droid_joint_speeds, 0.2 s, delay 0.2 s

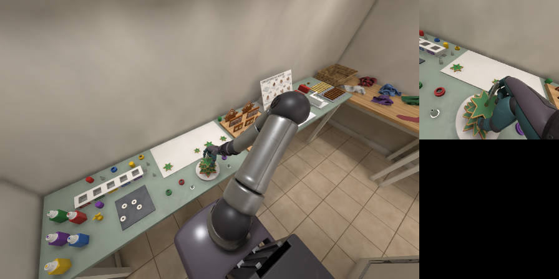R joints 69 53 28 118 -101 -20 57, 423 -150 129, 0 37 -93, 100 1 0, 40, tips 15 9 125, 15 85 125, 7 43 72, -10 40 63, -21 40 56. Torso joints 848. Base. Camera 7 109 890, 55 -36 -76, -55 -84 0

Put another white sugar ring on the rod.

[-0.31, -0.63, -0.26, 0.04, -0.52, -0.47, 0.79, 0.59, 0.000, 0.000, 0.000, 0.000, 0.000, 0.000, 0.000, 0.000, 0.000, 0.000, 0.000, 0.000, 0.000, 0.000, 0.000, 0.000, 0.000, 0.000, 0.00]
